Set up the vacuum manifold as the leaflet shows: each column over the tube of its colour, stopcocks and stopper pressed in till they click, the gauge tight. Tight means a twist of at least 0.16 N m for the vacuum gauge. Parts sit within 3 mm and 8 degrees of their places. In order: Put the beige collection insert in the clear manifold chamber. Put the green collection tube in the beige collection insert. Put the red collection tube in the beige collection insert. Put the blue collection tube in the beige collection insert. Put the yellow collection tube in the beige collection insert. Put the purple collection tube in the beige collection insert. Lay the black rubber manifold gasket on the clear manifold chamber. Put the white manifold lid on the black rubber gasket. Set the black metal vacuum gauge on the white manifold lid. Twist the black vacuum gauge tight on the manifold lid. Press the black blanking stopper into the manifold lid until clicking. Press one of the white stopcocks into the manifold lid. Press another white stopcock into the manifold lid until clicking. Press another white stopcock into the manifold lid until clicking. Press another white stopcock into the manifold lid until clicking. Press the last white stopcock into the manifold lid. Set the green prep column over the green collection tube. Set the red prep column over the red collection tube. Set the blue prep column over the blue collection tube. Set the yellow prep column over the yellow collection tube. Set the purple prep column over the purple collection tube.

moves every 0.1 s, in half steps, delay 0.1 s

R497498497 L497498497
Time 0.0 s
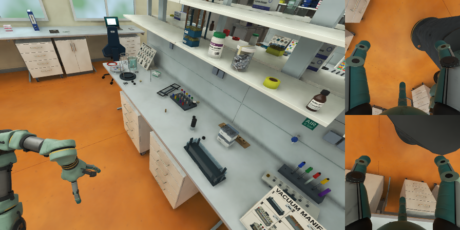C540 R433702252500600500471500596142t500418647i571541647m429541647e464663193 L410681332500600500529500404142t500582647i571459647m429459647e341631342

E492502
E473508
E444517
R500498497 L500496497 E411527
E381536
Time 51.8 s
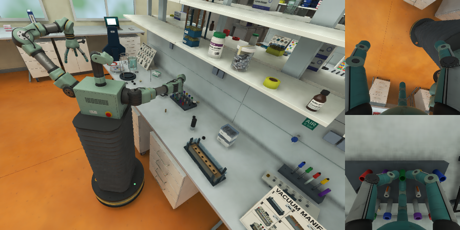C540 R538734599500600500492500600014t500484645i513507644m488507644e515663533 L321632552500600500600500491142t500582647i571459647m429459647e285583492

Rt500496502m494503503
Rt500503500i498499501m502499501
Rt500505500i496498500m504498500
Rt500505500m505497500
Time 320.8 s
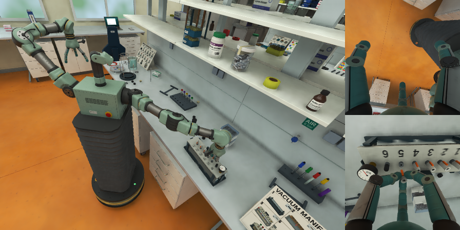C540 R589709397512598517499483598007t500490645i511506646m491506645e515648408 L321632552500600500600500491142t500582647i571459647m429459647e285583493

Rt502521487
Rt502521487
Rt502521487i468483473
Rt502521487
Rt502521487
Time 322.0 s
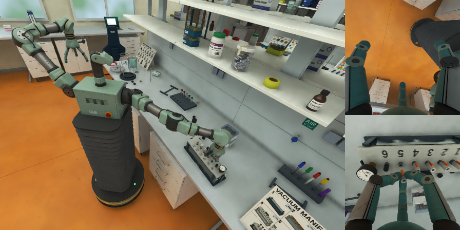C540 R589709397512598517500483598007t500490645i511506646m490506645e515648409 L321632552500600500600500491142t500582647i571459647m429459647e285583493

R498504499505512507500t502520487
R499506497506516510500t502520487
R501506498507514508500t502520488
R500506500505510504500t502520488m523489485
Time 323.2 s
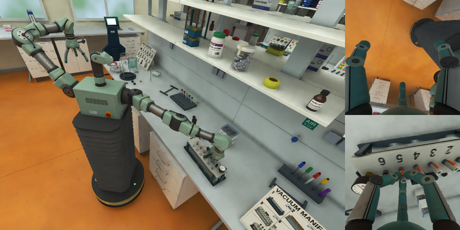C540 R589716397508597521511478597007t500490645i511506646m490506645e521654415 L321632552500600500600500491142t500582647i571459647m429459647e285583493

Rt502520488
Rt502520488
Rt502520487
Rt502520487i468482471
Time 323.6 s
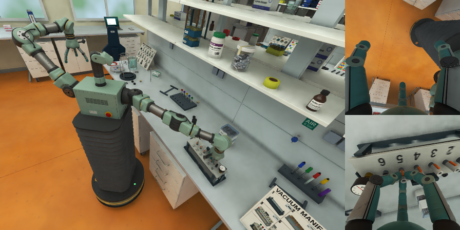C540 R589716397508597521511478597007t500490645i511506646m490506645e521654415 L321632552500600500600500491142t500582647i571459647m429459647e285583493

Rt502520487
R498502499t502520487
R497506501t502520488m524490485
R497512501t502520488i469481472
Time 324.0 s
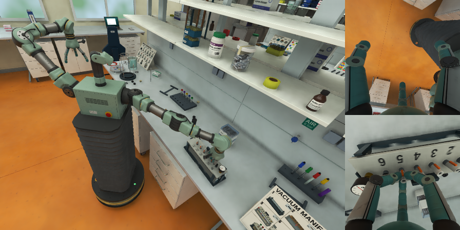C540 R589716397508597521511478597007t500490645i510507646m490506645e521655415 L321632552500600500600500491142t500582647i571459647m429459647e285583493

R497518501t502520488
R498524499t502520488
R500526500t502519488
Rt500520487i472482478m528484478
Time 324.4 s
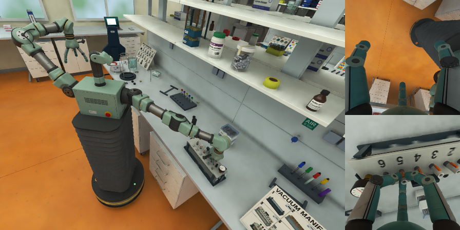C540 R589717397509597521511478597006t500491644i509508645m489507646e522656415 L320632553500600500600500491142t500582647i571459647m429459647e285583493

R502516501
R502502501
R502492501t500512493i482488488m518490488
R502490501t500502499i496498498m503498499
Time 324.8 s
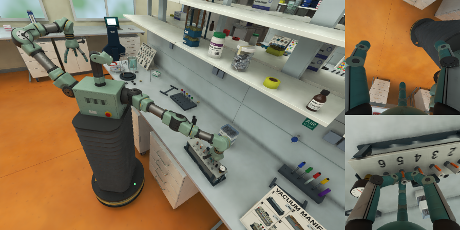C540 R589717397508597521511479597006t500491644i510508646m489506646e521655415 L321632553500600500600500491142t500582647i571459647m429459647e285583493

R499490502t500499500i500501500m499501501
Rt500498499i500501499m498502500
Rt500497499i501501499m497502499
hold
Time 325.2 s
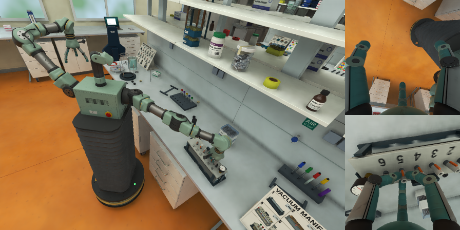C540 R589716397508598521510479597012t500488644i512509646m487507646e521654415 L321632552500600500600500491142t500582647i571459647m429459647e285583493

Rm498501500
hold
Rt500497502i502500501m499501501
Rt500496502i503500501m498501501
R498492499t500496502
R498478499t500497501
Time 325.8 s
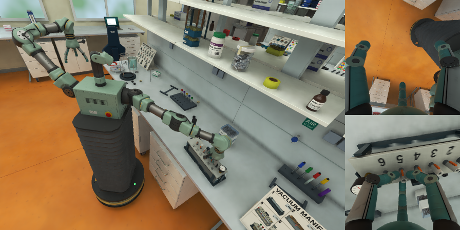C540 R589716397508597521511478597019t500483646i515510646m484509646e521654415 L321632552500600500600500491142t500582647i571459647m429459647e285583493

R497460501i501500500
R497442501i501500500
R496438507500498500500
R496452527499490497500
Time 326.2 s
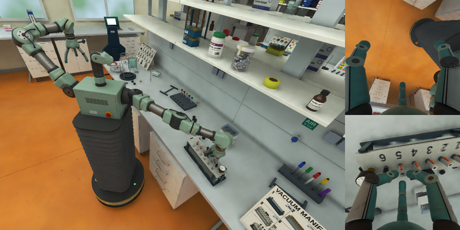C540 R589708397508598521510479597021t500482646i516510646m484509647e521649415 L321632552500600500600500491142t500582647i571459647m429459647e285583493

R497470556498480495500t500499500i501500500m499501500
R497486588498468490500
R497492612497458488500e462484464
R496498632496450485500
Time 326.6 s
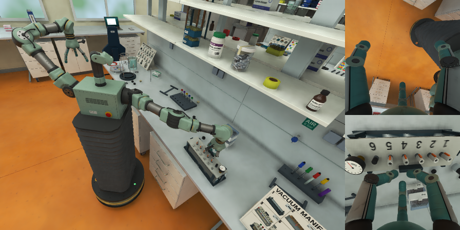C540 R589705410509598520493480598023t500481646i517510646m483510647e515643408 L321632552500600500600500491142t500582647i571459647m429459647e285583493

R496502640494448484500t500499500
R497504648494446484500
R497506652494444484500i501501500m499500500
R498506655495442482500e524510523
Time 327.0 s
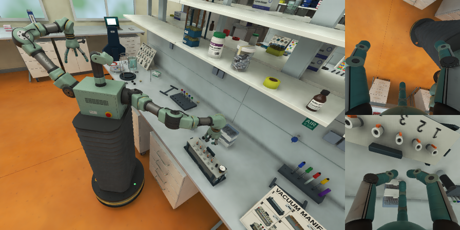C540 R589706436512597520460486591024t500480646i517510646m483510647e514642408 L321632552500600500600500491142t500582647i571459647m429459647e285583493

R496508654494442481500e533510534
R496508654494442481500e539508543
R496508654493444483500t500499500i501500500m499501500e544506555
R496506654493444483500e547504563
